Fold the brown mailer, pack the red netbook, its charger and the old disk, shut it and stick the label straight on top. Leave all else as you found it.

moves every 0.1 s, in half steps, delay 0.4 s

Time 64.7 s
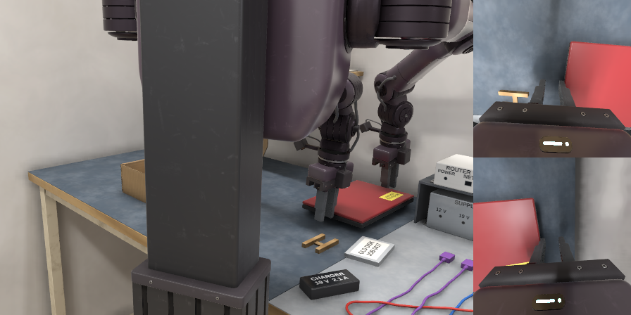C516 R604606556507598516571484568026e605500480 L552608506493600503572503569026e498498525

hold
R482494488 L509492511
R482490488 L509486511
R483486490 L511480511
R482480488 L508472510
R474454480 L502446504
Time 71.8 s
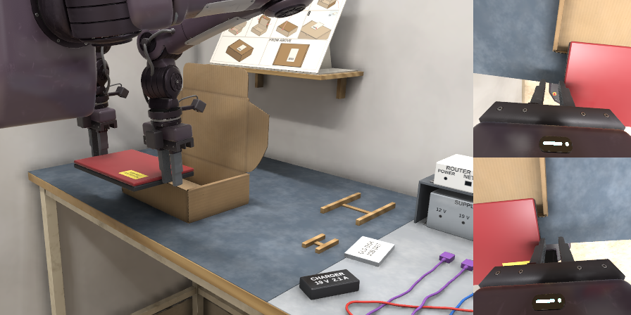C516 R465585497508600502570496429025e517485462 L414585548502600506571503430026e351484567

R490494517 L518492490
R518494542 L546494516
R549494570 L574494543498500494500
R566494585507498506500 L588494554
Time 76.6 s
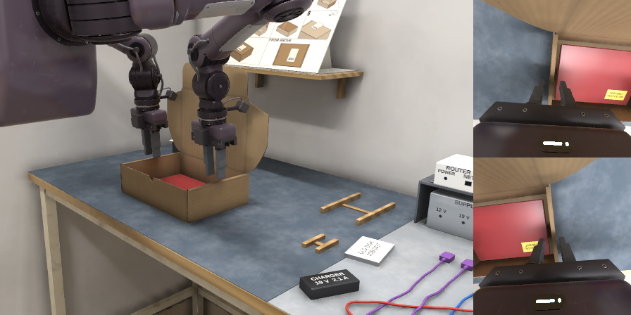C516 R486587522505600504564501423030e517486461 L444588573505600504569500428035e374487570

R404496462496534506500e472484536 L546496409497486503516
R440496475497520503500 L545494412497488503500
L543498417496488502500
R499500498500502500500 L528498447e536522487
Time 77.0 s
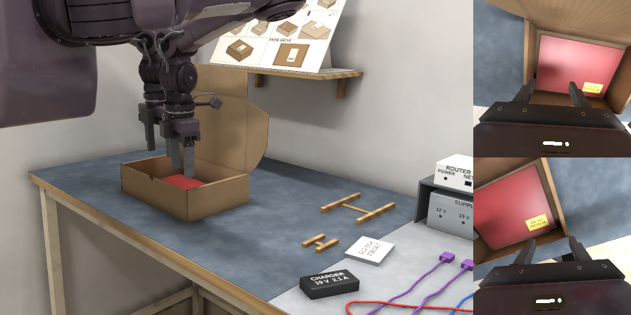C516 R465585514501600501542500409070e513486467 L454585555503600503576500435070e386487568

L509500481500498500500e510532498
R499500498 L499500498500500500515e499530503
L507498480500498500500e517508493
L521496452498494501500e543490478
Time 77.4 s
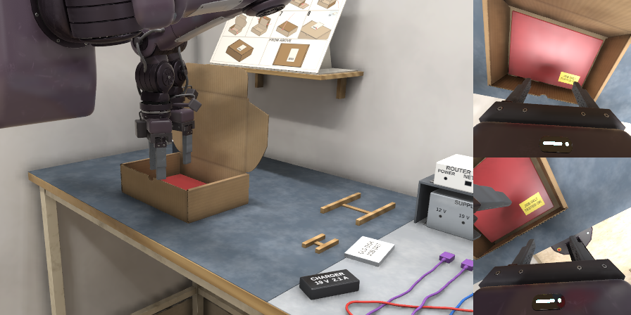C516 R457584510500600500533500406070e510485471 L463585539501600501581500441085e398489564

L526496448498492501500
L519498462
L509500475500498500500
L499500487
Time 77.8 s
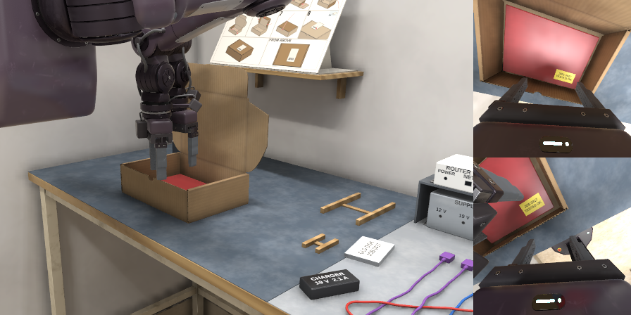C516 R457584511500600500533499406070e511485471 L465585535501600500582500443100e402491562

hold
hold
R500498500
B500497500
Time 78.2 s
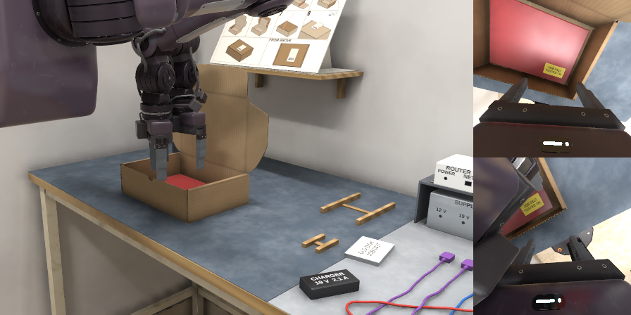C516 R457584510500600501533500406070e511485470 L469584529500600499583499445100e406492560

B500490500
B499482500
B499474499
B499466499
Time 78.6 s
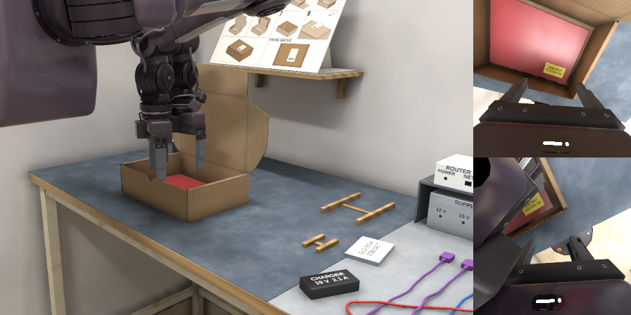C516 R457584510501600500533500406070e511485470 L468584529500600499584499445100e406492560

B499459499
B498453500
B498448500
B498444499
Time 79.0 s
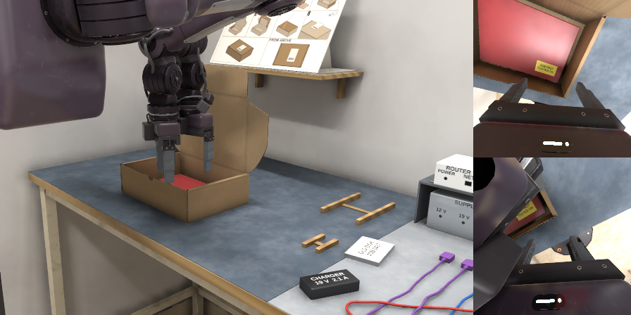C516 R465584503501600500533500406070e519485463 L477584522500600499583499445100e415492552

B498441499
B498438499
B498436499
B497436499
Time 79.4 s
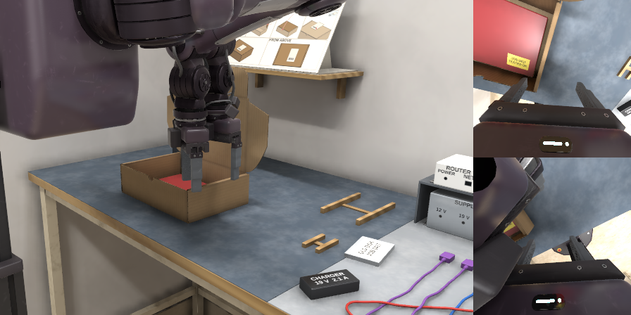C516 R482584487501600500533500406070e536485447 L494584506500600499583499445100e431492537

B497438499
L495498498502500499500 B498440499
B498442499
L496500502 B498446499
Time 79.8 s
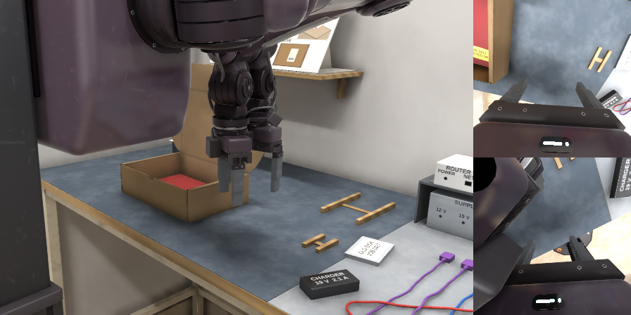C516 R504584468501600500533500406070e556485428 L515585487500600499583500445100e452492518

B498451499
B499457499
B499464500
B499471500
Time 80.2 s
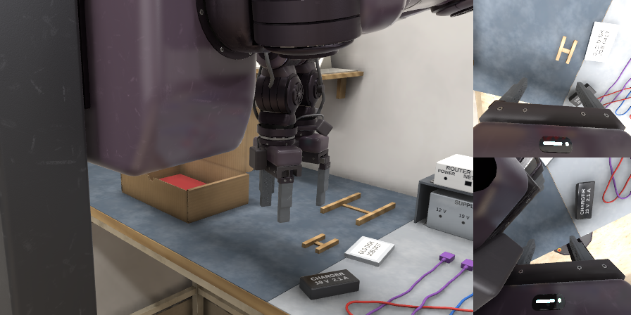C516 R521584452501600500533500405070e571485414 L532584471500600499583500444100e467492504

B499478500
B500486499
hold
hold
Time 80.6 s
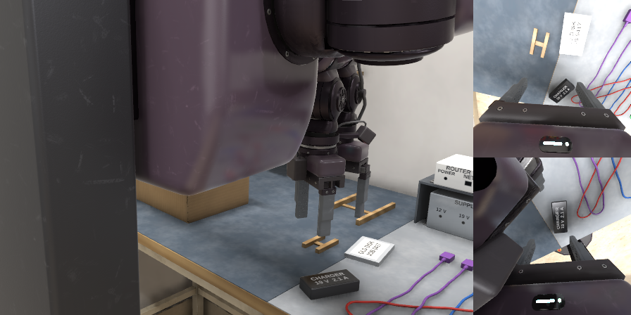C516 R535584438500600500532500405070e588485399 L547584457499600500583500444100e484492489

hold
hold
hold
hold
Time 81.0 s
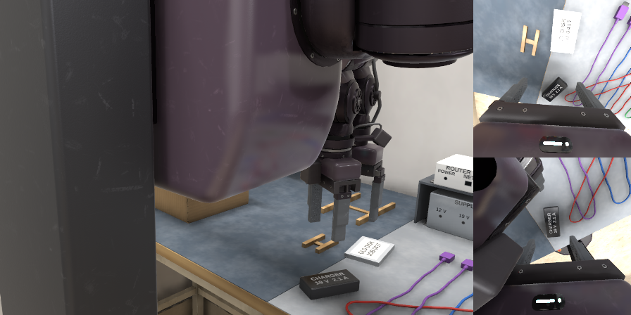C516 R538584436500600500532500405070e590485396 L549584455500600500583500444100e487492487

R501498497500500500500 L525498522500500500500e515484489
L547500550e531466476
R497500499 L556498561e534468473
L553498560e534488473
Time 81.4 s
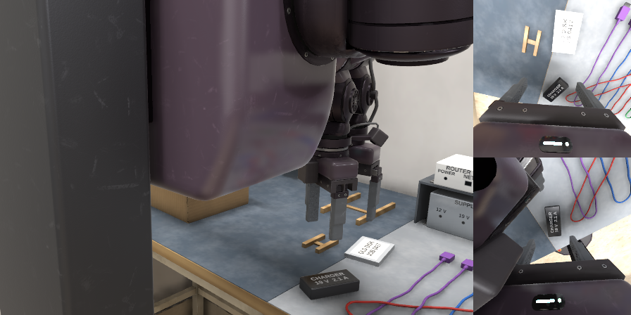C516 R538584436501600500532500405070e590485396 L549584455500600499583500444100e487492487

L548496553
L540498544
L528498530502498499500
L517498519
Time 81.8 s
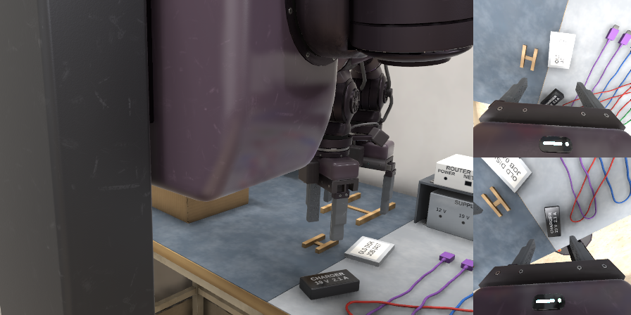C516 R538584436501600500532500405070e590485396 L559585466499600499583500444100e492486483

hold
hold
L497498499
hold
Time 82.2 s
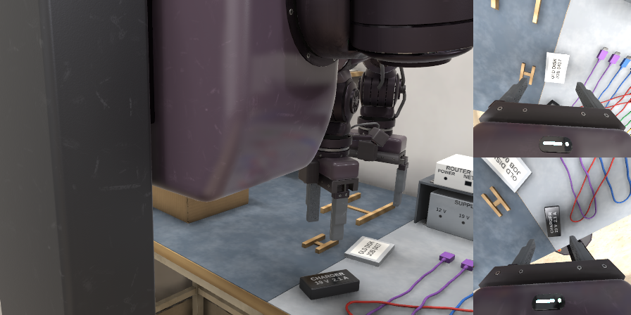C516 R538584436501600500532500405070e590485396 L568584475499600500583500445100e498487478

R499504498 L499504498
R506534498 L500534494500502500500
R512564497 L502566488
R513570499 L503572486500502500500
R510560498501498502500 L502558488501502497500
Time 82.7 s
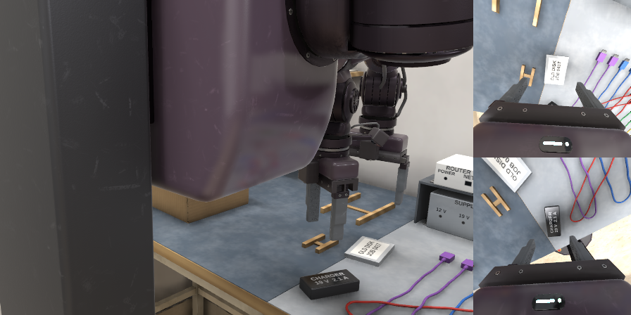C516 R538584436501600500532500405070e590485396 L568584476500600500583500445100e498487478

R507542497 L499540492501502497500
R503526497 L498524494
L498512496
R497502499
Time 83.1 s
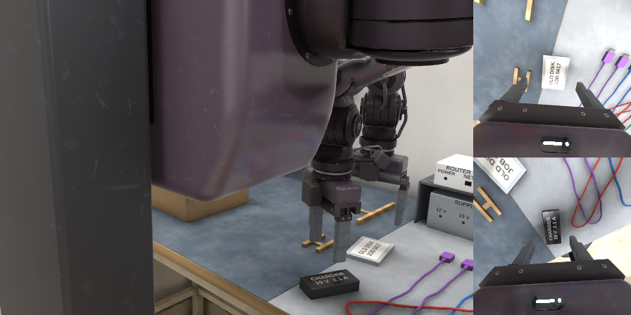C516 R540597436500600500533500405070e591494397 L569598474499600499583500444100e502496475

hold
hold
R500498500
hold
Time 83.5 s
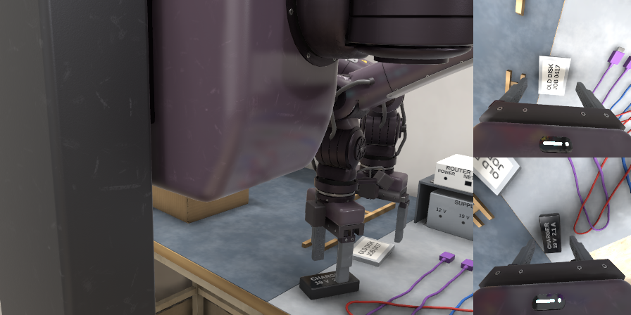C516 R541603436500600500533500406070e591496397 L569603473500600500582500443100e502498475

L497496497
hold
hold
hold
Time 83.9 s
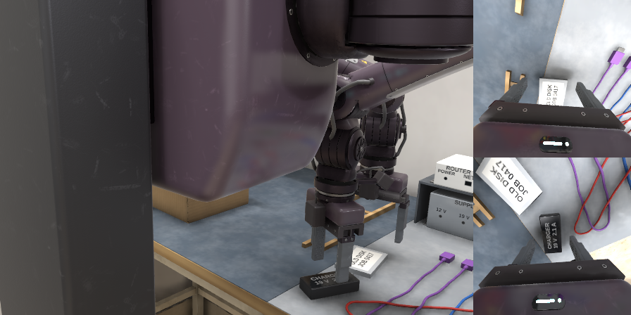C516 R541603436500600500533500406070e591496397 L569603473500600500582500443100e502498475

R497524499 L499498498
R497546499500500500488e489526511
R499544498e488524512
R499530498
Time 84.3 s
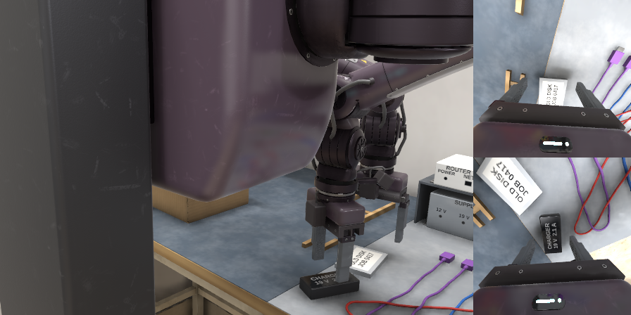C516 R541603436500600500533500406070e591496396 L569602473500600500582500443100e502498475

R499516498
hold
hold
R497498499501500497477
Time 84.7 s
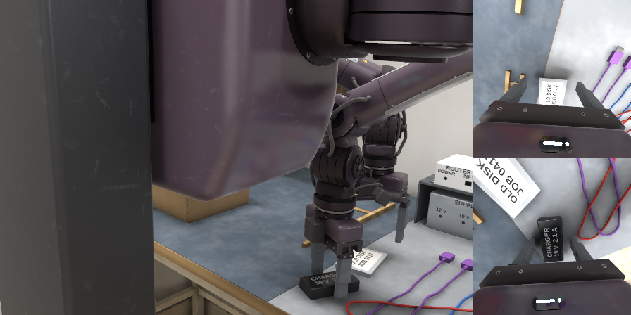C516 R541611436500600500533500406070e589500398 L569602473500600500582500443100e502498475

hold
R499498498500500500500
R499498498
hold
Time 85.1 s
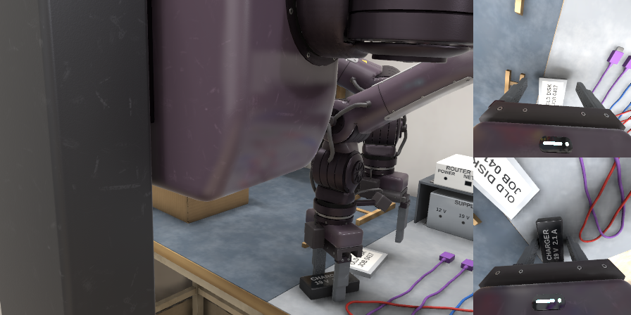C516 R541612436500600500533500406044e589501398 L569602473500600500582500443100e502498475

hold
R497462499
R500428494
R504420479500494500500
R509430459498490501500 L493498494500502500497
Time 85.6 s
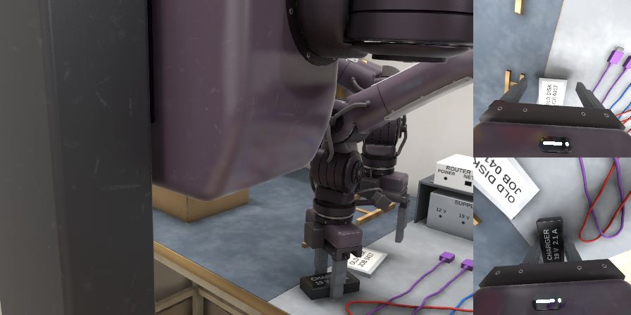C516 R541612436500600500533500406044e589501398 L569602473500600500582500443100e502498475

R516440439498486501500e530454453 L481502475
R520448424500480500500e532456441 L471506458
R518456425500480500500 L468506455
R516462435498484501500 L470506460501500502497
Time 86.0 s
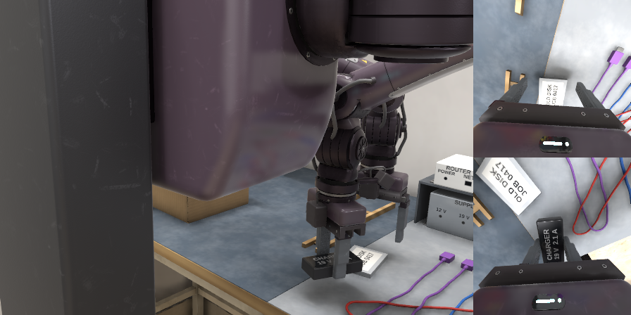C516 R542598433500600501536501407044e594491393 L569602473500600500582500443100e502498475

R511472454497490499500 L478504473
R505482472499494498500 L485502480500500500500
R502492488500496500500
hold
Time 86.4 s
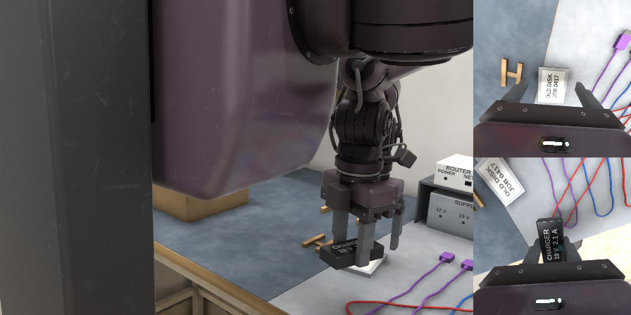C516 R547588418500600501548501412044e601483379 L563604464500600500582500442093e499498477

hold
L497500499
hold
hold
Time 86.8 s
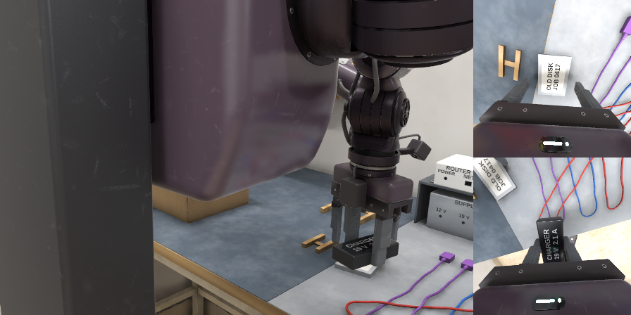C516 R548585412500600500552500415044e602482375 L561604461500600500582500442094e499498478

R496498500
hold
hold
hold
L498518501
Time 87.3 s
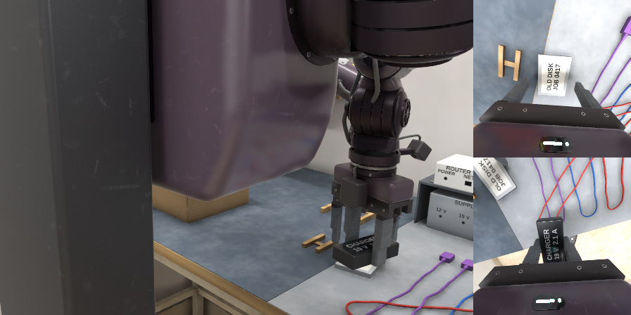C516 R548585412500600500552500415044e602482376 L561605461500600500582500442094e499499478

L501536502500500500490
R498498501 L498534501
L498522501
L497512499
hold
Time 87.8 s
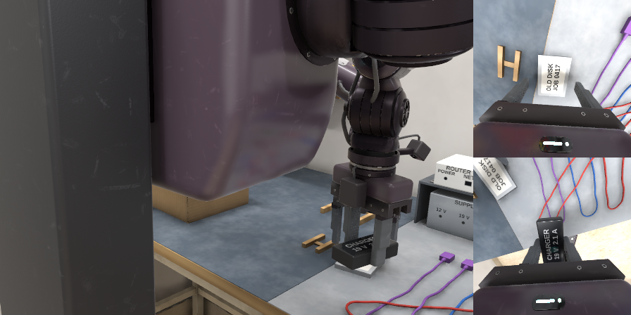C516 R548585412500600500552500415044e602482376 L561608461500600500582500442094e500501477

hold
L497498499500500500477
hold
hold
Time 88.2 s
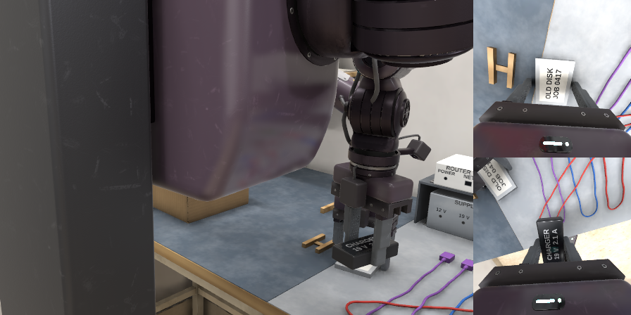C516 R548585413500600500552500415044e602482376 L562612461500600500582500442084e500503476

hold
hold
hold
R488498512500496500500 L496462500
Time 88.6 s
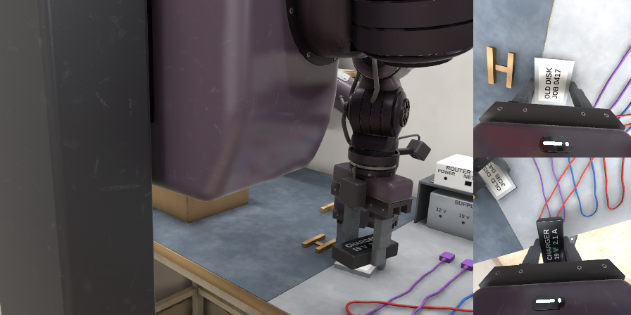C516 R548585413500600500552500415044e602482376 L562612461500600500582500442069e500503476

R480498524500492500500 L491426499e485450515
R475498528499492498500 L471422499500504500500
R475498528499492498500 L446440496500506500500
R475498528500490500500 L422456496500508500500
R476498530500490500500 L404466495500512500500
R477498529500492500500 L399470492500512500500
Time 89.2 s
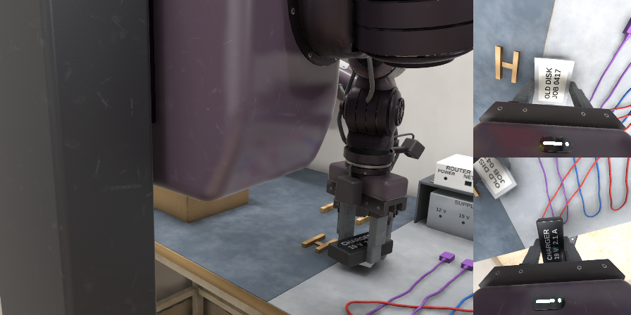C516 R546585416500600500555500417044e599482382 L560602461500600500581500442069e497495480

R477498527500492500500e480496530 L398472491498512501500
R479498526502492499500 L398472491498512501500
R479498528502492499500 L399472492501512502500e427474522
R480498524501492502500 L410476492501510502500e432478518
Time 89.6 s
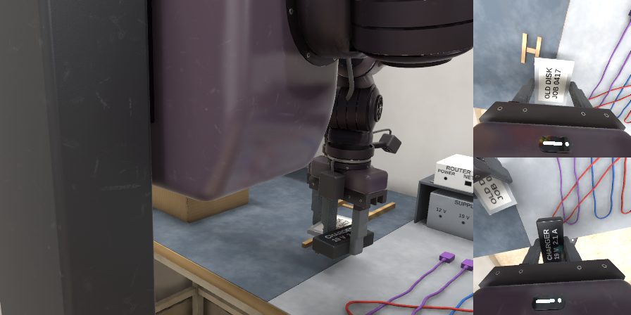C516 R541585423500600499561499421044e595482389 L543593460500600501577500436069e482488489

R484498518500494500500 L425480492500508500500e438486513
R490498513500496500500 L448484494500506500500
R494498507 L465490495499504503500
R497498503 L484494498
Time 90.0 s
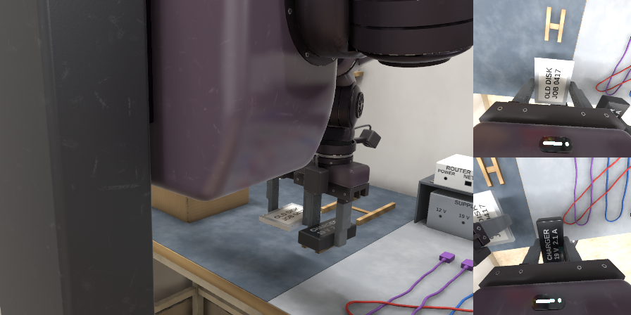C516 R536585429500600500566500425044e591482395 L521587458500600500571500429069e464483495

R499498498 L497498497
R500498496502498499500
hold
R499498498500500500500
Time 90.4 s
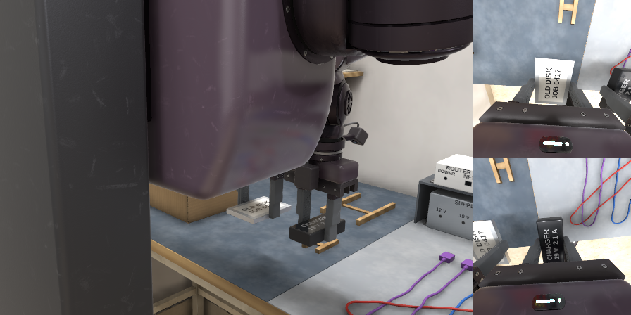C516 R534585432500600499568499426044e589482397 L510584457500600500568500427069e457482496

hold
L499498498
hold
R500498496
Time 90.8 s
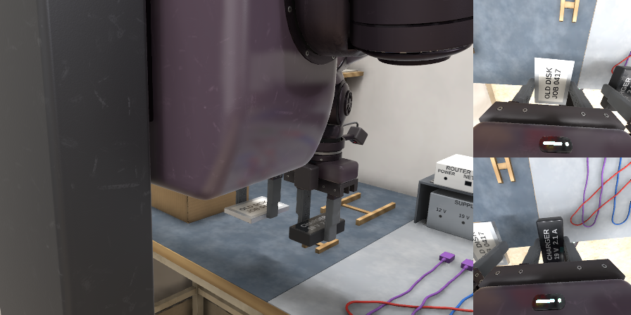C516 R534585432500600500568500427044e589482397 L510585457500600500568500427069e457482496

R502498495 L501498497
hold
hold
hold
B500502500
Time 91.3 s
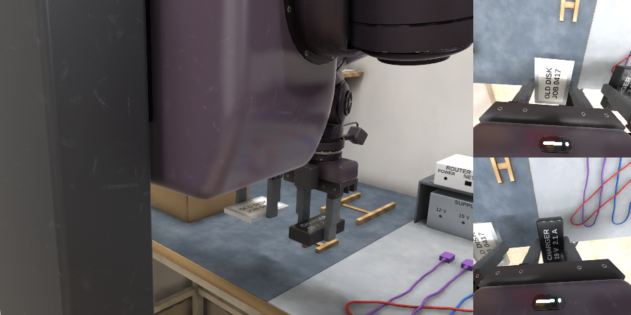C516 R534585432500600500568500427044e589482397 L510585457500600500568500427069e457482496

B500507500
B500514500
B501522500
B501529500
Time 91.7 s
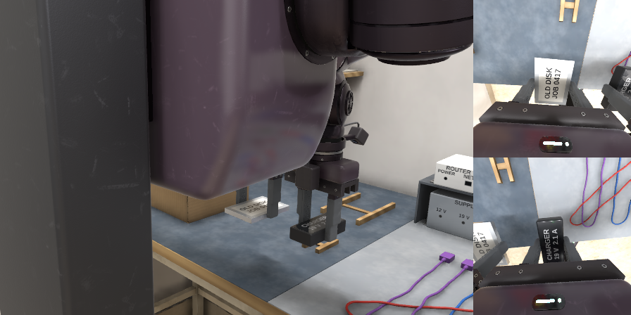C516 R534585432500600500568500427044e589482397 L510585457500600500568500427069e457482496

B501535500
B501541500
B501546500
B501551500
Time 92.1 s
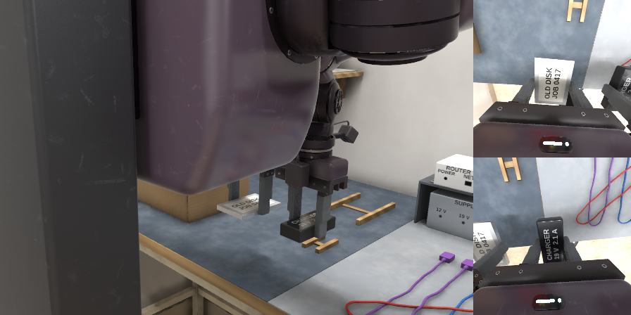C516 R528585437500600500568500427044e582482403 L504584463499600500568500426069e451482502

B502555500
B502558500
B502560500
B502561500
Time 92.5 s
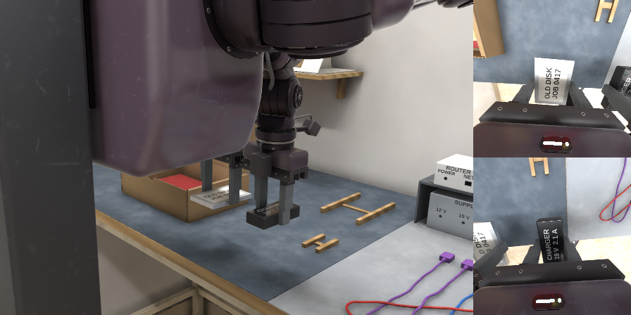C516 R513585451500600500568500427044e568482417 L489584477500600500568500427069e436482515

B502561500
B501561500
B501559500
B502557500
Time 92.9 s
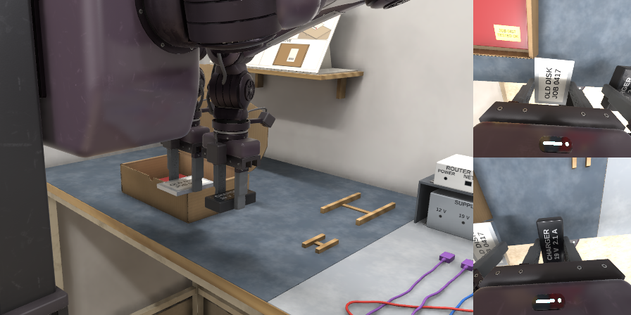C516 R496585467500600500568500427044e553482430 L472585493500600500568500426069e421482529

B502554500
B501550500
B501546500
B501540500
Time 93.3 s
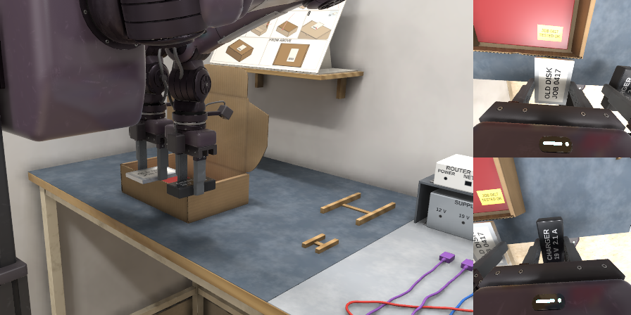C516 R473585488500600499568499427044e529482453 L449585513500600500568500427069e397482551

B501534500
B501527501
B501520500
B500513500
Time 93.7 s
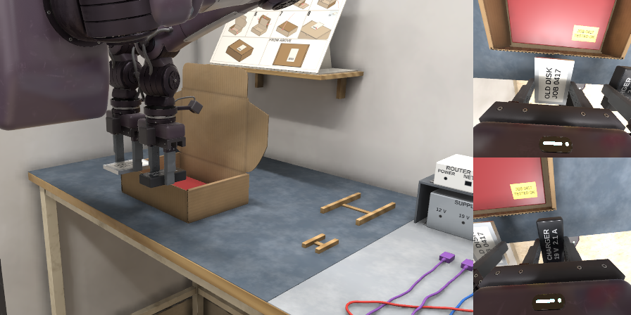C516 R458585502500600499568499427044e514482466 L434585527500600500568500427069e382482565

B500506500
hold
hold
hold
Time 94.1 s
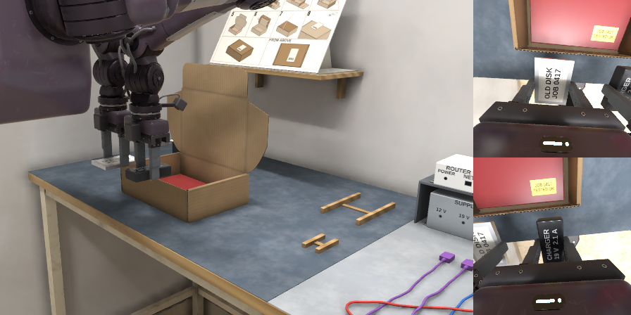C516 R451585508500600499568499427044e508482472 L428585533500600500568500427069e376482571

hold
hold
hold
hold
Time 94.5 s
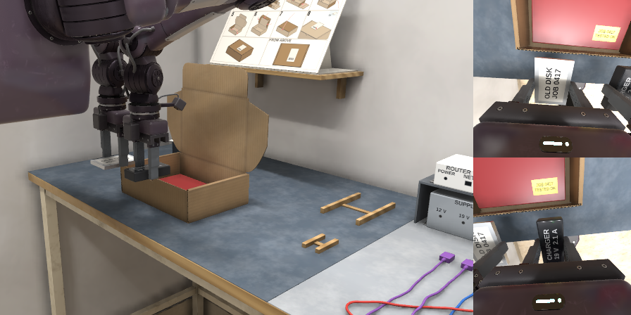C516 R451585508500600500568500427044e506482473 L427585533500600500568500427069e374482572

hold
R534500529 L534500529
R567502561 L567502561
R582504572 L580502573
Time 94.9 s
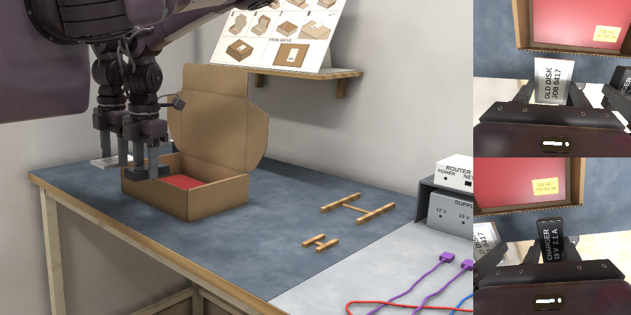C516 R451585508500600499568500427044e506482473 L427585534500600500568500427069e374482572

R581504570 L580504571
R573506565e493500509 L575508564e549502488
R563514556e487504516 L564514555
R541538537 L540538538
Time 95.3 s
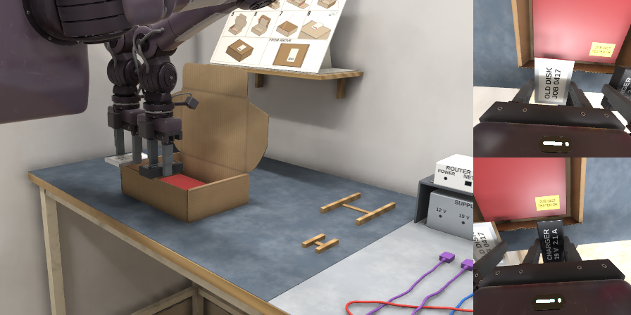C516 R463585519500600499568499427044e507482472 L439585545499600499568500427069e379483571

R520564516 L518562516
R506572504 L506570504
R500564500 L500566500
R499546498 L499548498
